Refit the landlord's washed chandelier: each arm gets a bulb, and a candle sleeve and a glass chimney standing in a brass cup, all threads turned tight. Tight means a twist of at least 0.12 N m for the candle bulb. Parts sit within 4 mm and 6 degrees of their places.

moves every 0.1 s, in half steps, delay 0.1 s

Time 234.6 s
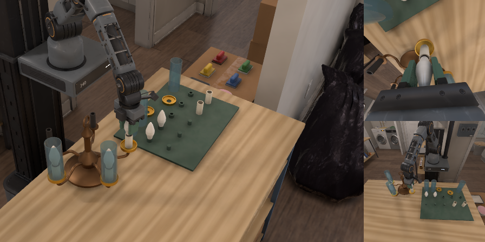C540 R477774557500600500570500429032e438676615

R500500500500534500500
R500500500500534500500
R500500500500538500500
R500500500500562500500
R500500500500588500500
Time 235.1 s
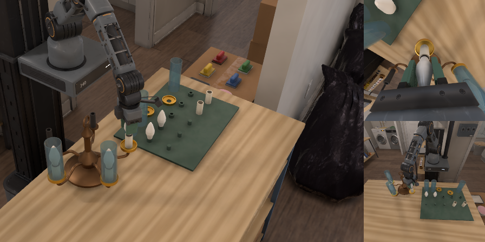C540 R477774557500600500535500406032e438676615

R500500500498600499500
R501500498498602499500
R501500498501602498500
R501500498500602500500
R501500498500604500500
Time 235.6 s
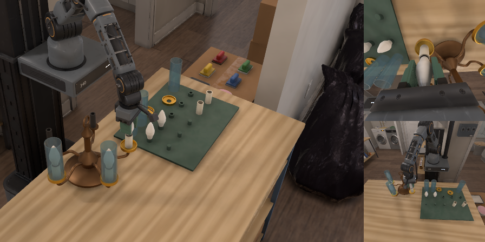C540 R477774557500600500452500412032e438676615

R501500498498604499500
R501500498498602499500
R501500498501602498500
R501500498501602498500
R501500498498602499500
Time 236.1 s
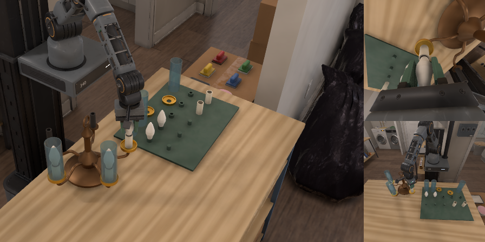C540 R477774557500600500400500502032e438676615

R500500500498602499500
R500500500501604498500
R500500500501604498500
R500500500498602499500
R500500500500602500500
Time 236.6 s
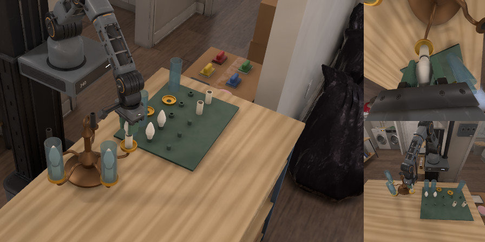C540 R477774557500600500447500585032e438676615

R500500500500602500500
R500500500498602499500
R500500500500602500500
R500500500500604500500
R500500500500596500500
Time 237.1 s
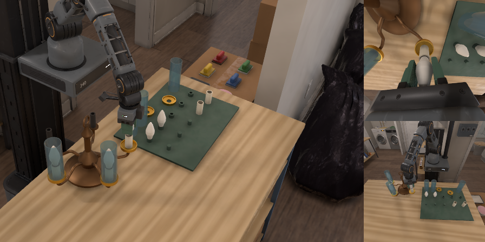C540 R477774557500600500532500595032e438676615

R500500500500558500500
R500500500500520500500
hold
hold
R500500500500500500510
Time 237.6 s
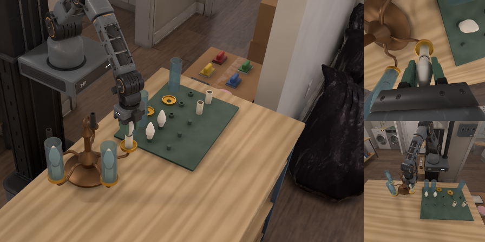C540 R477774557500600500571500570032e438676615

R500500500500500500508
hold
hold
R500500500500492500500
R500500500500460500500
R500500500500426500500
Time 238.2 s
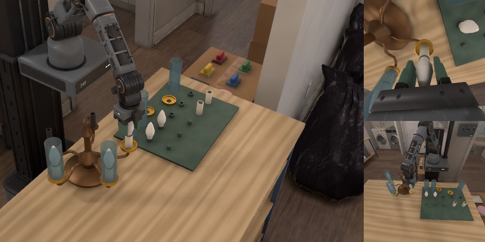C540 R477774557500600500566500575040e438676615

R500500500500412500500
R500500500500410500500
R500500500500408500500
R500500500500408500500
R500500500500410500500
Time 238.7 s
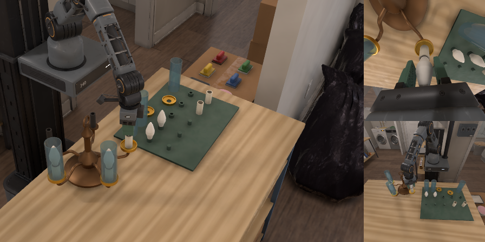C540 R477774557500600500488500599040e438676615

R500500500500410500500
R500500500500410500500
R500500500500408500500
R500500500500408500500
R500500500500416500500
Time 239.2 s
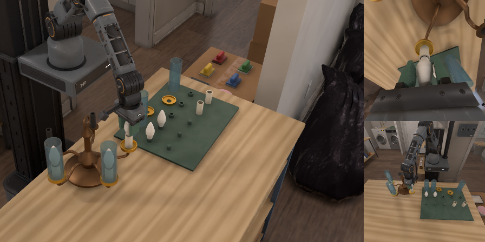C540 R477774557500600500421500561040e438676615

R500500500500448500500
hold
hold
hold
R500500500500500500488
hold
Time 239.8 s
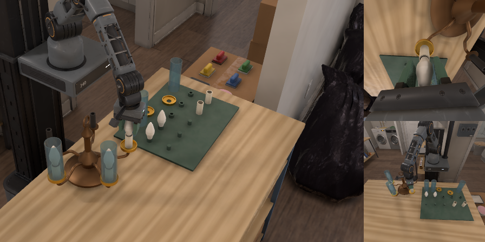C540 R477774557500600500403500525040e438676615

hold
hold
hold
hold
R500498500500522500500
R500500500500558500500
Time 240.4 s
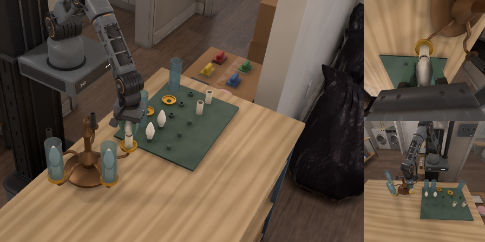C540 R477774557500600500403500525032e438676615

R500500500500582500500
R500500500500590500500
R500500500500592500500
R500500500500592500500
R500500500500592500500
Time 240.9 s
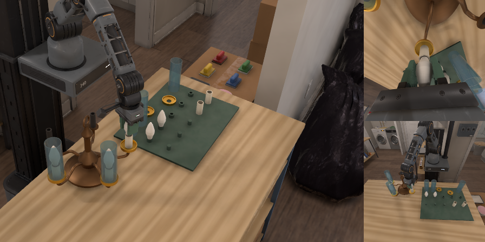C540 R477775557500600500452500588032e438676615

R500500500500496500500
hold
hold
hold
hold
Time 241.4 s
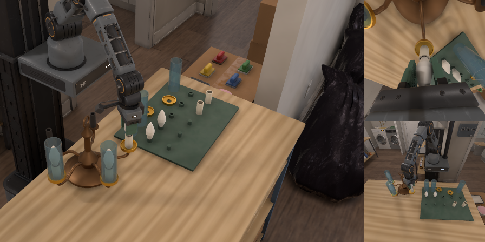C540 R477775557500600500459500591032e438676615

R500500500500540500500
R500500500500574500500
R500500500500554500500
hold
hold
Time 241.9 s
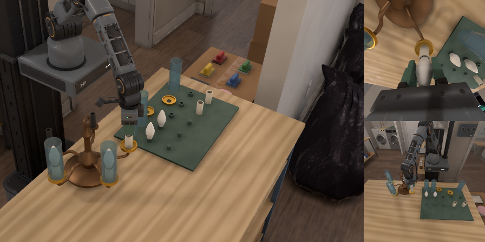C540 R477775557500600500492500600033e438676615

hold
R500500500500502500520
hold
hold
hold
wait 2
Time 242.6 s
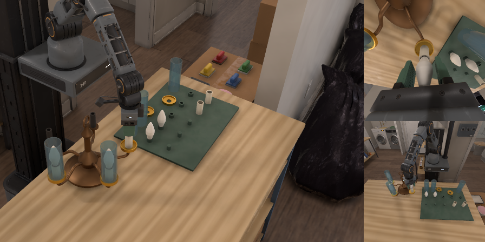C540 R477775557500600500493500600052e438676615

hold
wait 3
R500482500500500500517
R500460500
R500440506
R502428513500496500500
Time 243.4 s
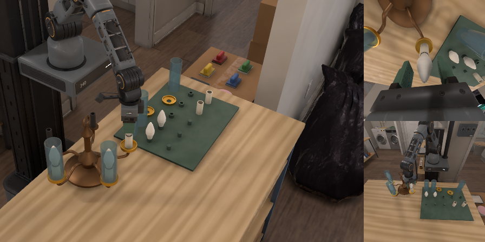C540 R477767558500600500493500600065e436673618

R505426528500490500500
R506434542500484500500
R508458560500478500500
R511484576500472500500
R514504584502468501500
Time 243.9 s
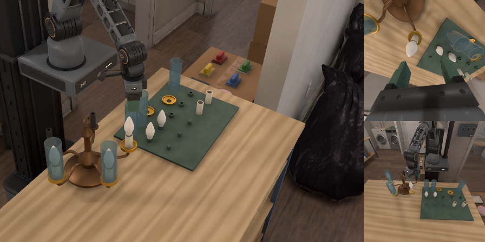C540 R479753572500600499476501597069e431664630

R514512587502466501500
R513516586500466500500
R512516583501466498500
R512518580501466498500
R511524579500466500500
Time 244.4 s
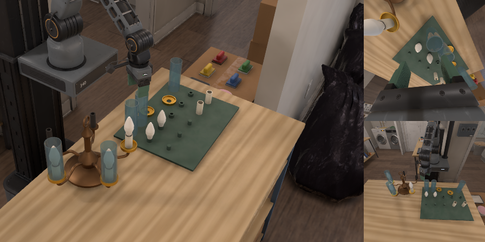C540 R483757595500600500445501584069e429660640

R512532577502466501500
R512538572502466501500
R509548553500474500500
R505552534501484498500
R501546517501492498500
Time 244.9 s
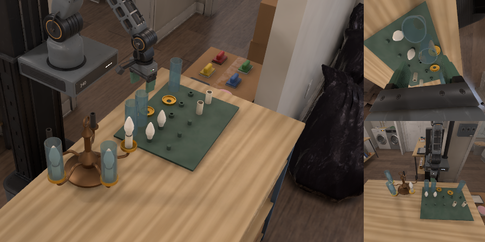C540 R486769612500600500425500566069e433660643

R500534506
R500518500
hold
hold
R500500500
hold
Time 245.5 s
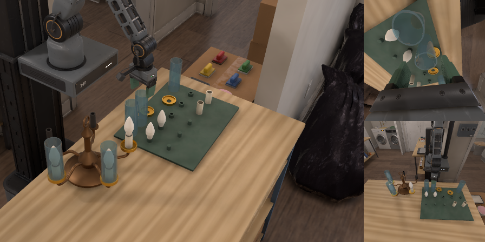C540 R486774612500600500425500566069e436662642

hold
R499502502
R499506504
R499508504
R499510504
R497510503
R499510502
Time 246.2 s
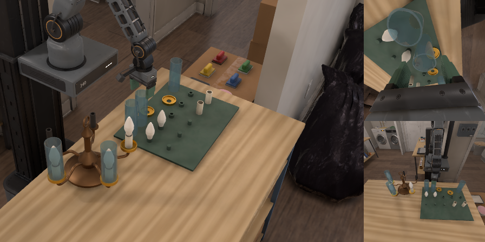C540 R485776614500600500424500566069e437662642

R500510500
R501512498
R500512500
R500510500
R500510500
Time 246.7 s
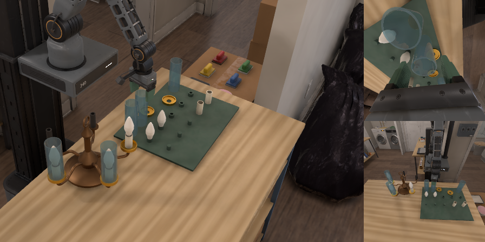C540 R485779614500600500425500566069e438663641

R500510500
R500512500
R500512500
R500510500
R500510500
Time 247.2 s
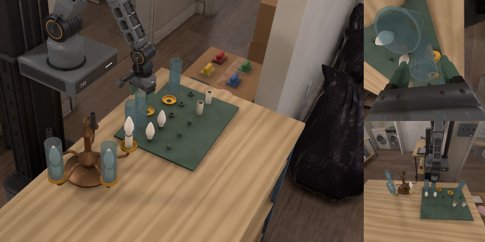C540 R485782614500600500425500566069e441665640

R500510500
R500512500
R500510500
hold
hold
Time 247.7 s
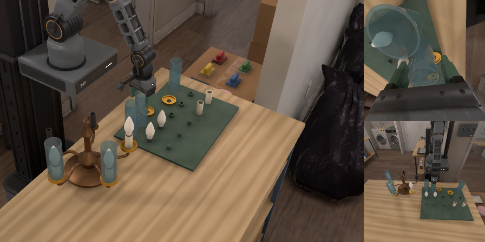C540 R485785614500600500425500566069e442666639

R500500500500500500477
hold
hold
hold
hold
hold
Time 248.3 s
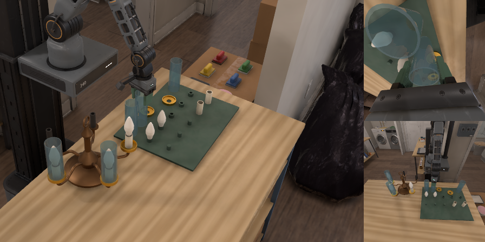C540 R485785614500600500425500566051e442666639

hold
R498488499
R498470499
R500448500
R501426498
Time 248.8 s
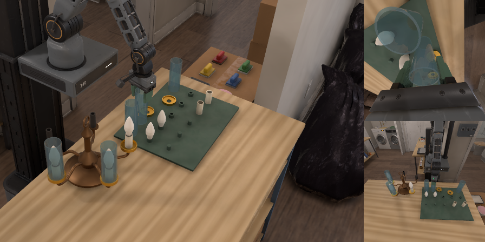C540 R485780613500600500425500566051e440665640

R501410496500498500500
R500400494
R498396493502498501500
R498394487502496501500
R497396482500494500500
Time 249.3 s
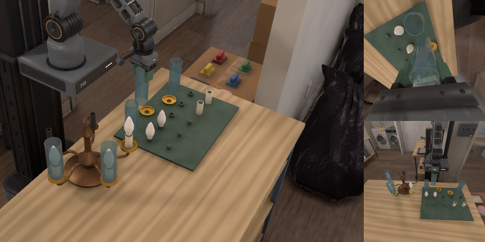C540 R485754612500600500423500564051e426657648

R497398476500492500500
R496406465499488502500
R494420452499482502500
R491440434500476500500
R489460419500470500500
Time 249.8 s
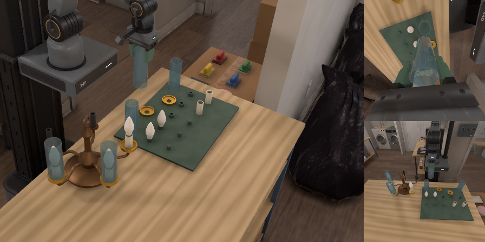C540 R483728602500600500416500554051e418655651

R489474410500466500500
R487478409499466502500
R487480412497464500500
R489484416498464499500
R489490419500464500500
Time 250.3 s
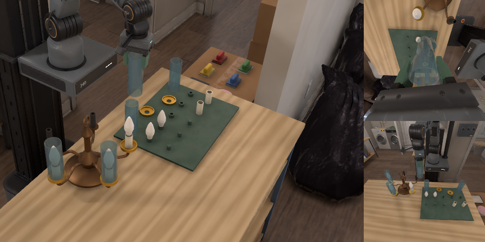C540 R480721578500600500403500523051e423658641

R488498420499464502500
R490512427497468500500
R492528440498474499500
R495552461500482500500
R498580485
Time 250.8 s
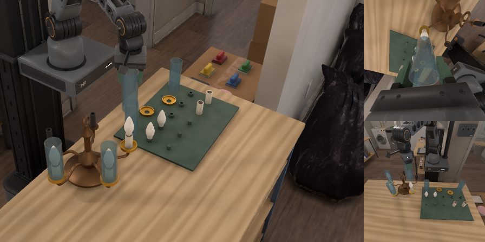C540 R476727558500600501400500493051e429665627

R500596497
R502598501
R502590501
R499576502
R499558502
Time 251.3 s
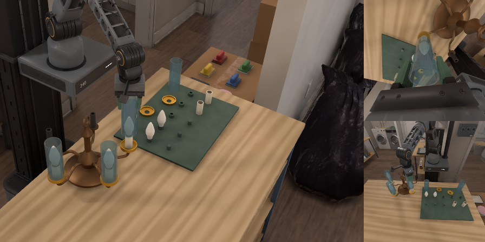C540 R477752557500600500400500492051e433669621

R500542500
R500526500
hold
hold
hold
hold
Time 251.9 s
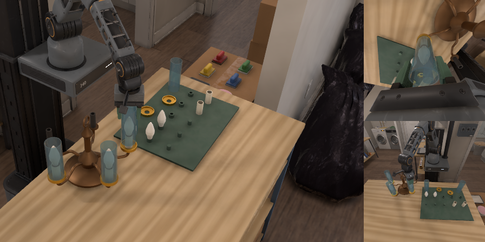C540 R476759557500600500400500492051e434670620

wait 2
R502500501
R502504501
R500510503
R500510503
R502510501
R502510501
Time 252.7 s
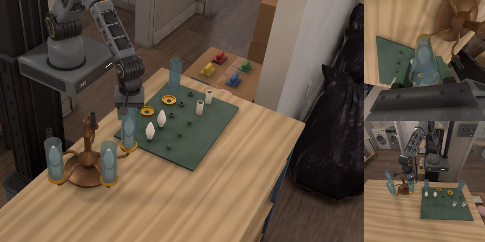C540 R477761558500600500400500492051e435671619

R499510502
R499510502
R500510500
R501510498
R500510500
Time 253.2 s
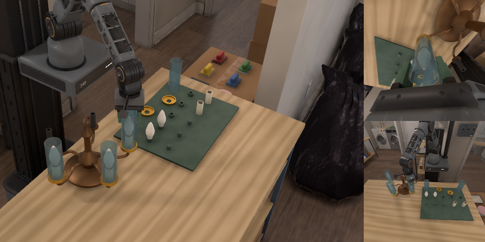C540 R477764558500600500400500492051e435672618

R500508500
R500504500
R500498500
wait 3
R500500500
hold
R500500500500500500519
hold
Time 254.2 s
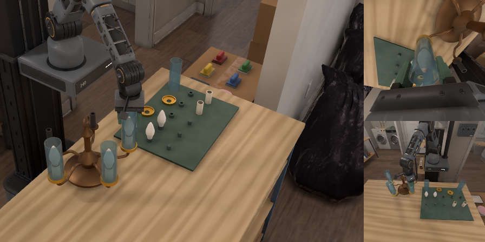C540 R477765558500600500400500492051e435672618

hold
hold
hold
hold
hold
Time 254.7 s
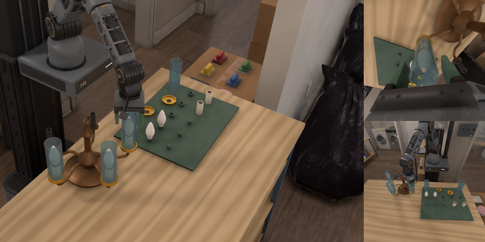C540 R477765558500600500400500492070e436672618

hold
R499482502500498500507
R500462503
R504444514500496500500
R506440529500492500500
R508452552500484500500
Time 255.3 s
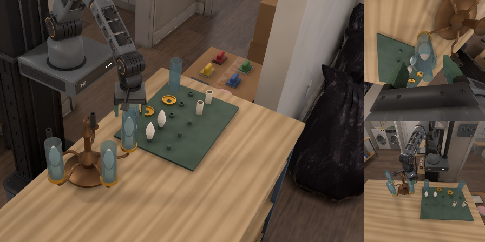C540 R478754561500600500401500489077e433668623

R513472573500476500500
R517494587500470500500
R517512595500466500500
R516526597500464500500
R517534595502464501500
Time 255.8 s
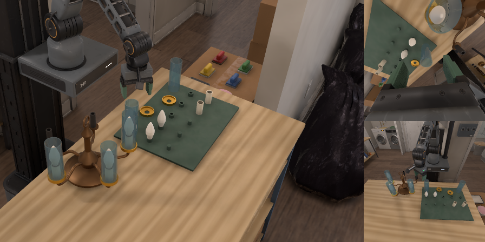C540 R482754585500600499408500460077e430661637

R517540592502466501500
R516544588500466500500
R514548584501466498500
R515554583501464498500
R515562580500466500500
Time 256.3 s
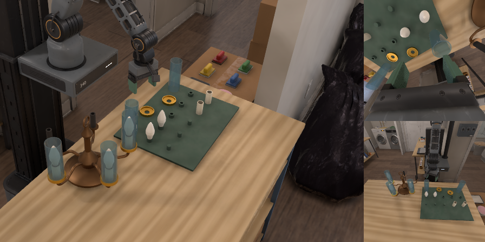C540 R487767609500600499427500432077e433660643

R513568576502468501500
R511578566502470501500
R511586555501474498500
R509590545501480498500
R506588532500484500500
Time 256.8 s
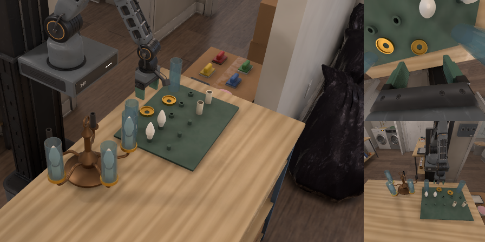C540 R490786626500600500446500416077e444665644

R504580520500490500500
R502568510
R500552503
R500536500
R500518500
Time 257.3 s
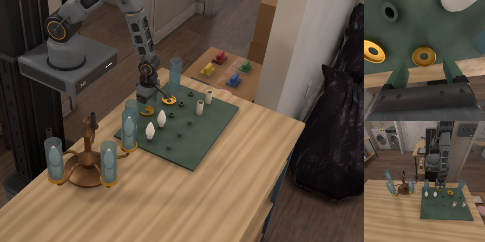C540 R491806630499600500451499413077e460678641

R498506499
hold
hold
hold
R500508500
R500520500
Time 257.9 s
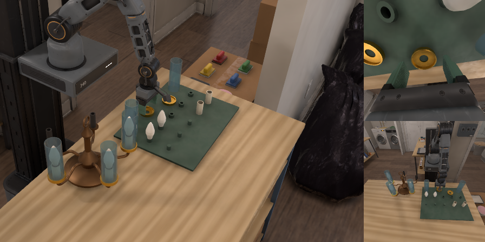C540 R490807630500600500451500413077e460678641

R500528500
R500530500
R500520500
hold
hold
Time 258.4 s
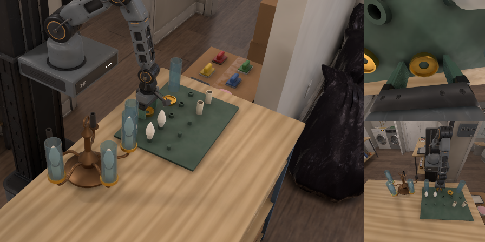C540 R491813630499600500451500413077e464683640

hold
R500500500500498500476
hold
hold
hold
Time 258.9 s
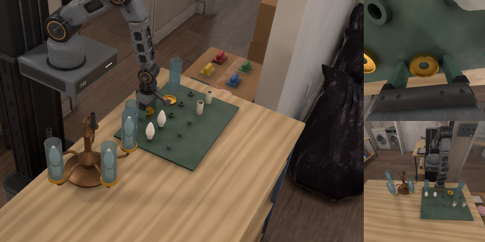C540 R491813630500600500452500412073e464683640

hold
hold
hold
hold
R500488500500500500493
R500470500501500498504
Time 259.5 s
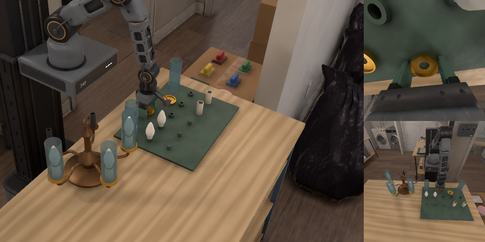C540 R491813630500600500452500412059e464683640

R498448499
R497426497500502500500
R495408496
R492398493500502500500
R488394487500504500500
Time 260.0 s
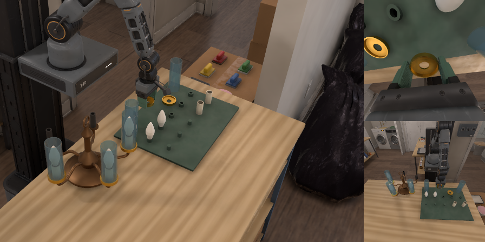C540 R490796629500600500451500413059e453671643

R482396481502506501500
R470410471500510503500
R459430459499514502500
R447454445500520500500
R432476432500524500500
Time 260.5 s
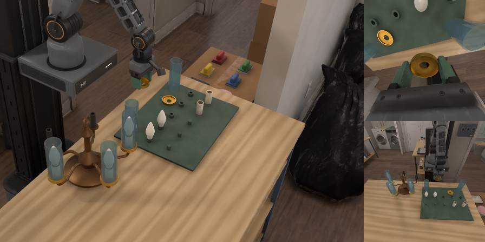C540 R482769621501600500443500418059e428658647

R424488423499528502500
R423490421499532502500
R423492421499532502500
R423496421499532502500
R423502421499530502500
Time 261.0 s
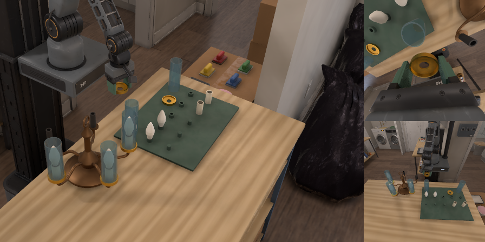C540 R463766603501600500424501435059e420657645

R424510423499528502500
R433522433499526502500
R450536448499520502500
R468542467500512500500
R485540484
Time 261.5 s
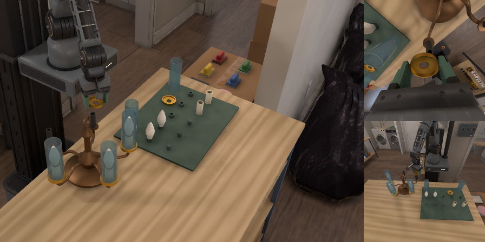C540 R444771584500600500410500456059e418658636

R495528496499502502500
R500512500
hold
hold
hold
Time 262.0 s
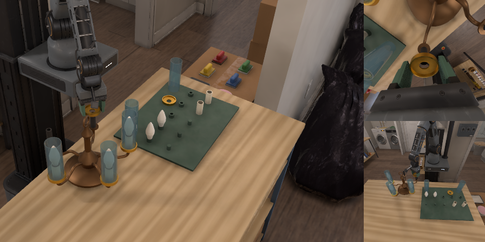C540 R442777582500600500409500458059e420661631

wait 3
R500502500
R500508500
R502510501
R502510501
R500510500
R500510500
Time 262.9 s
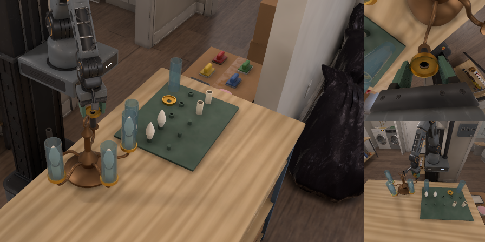C540 R442779583500600500409500458059e421661629

R500510500
R500506500
hold
hold
R500518500
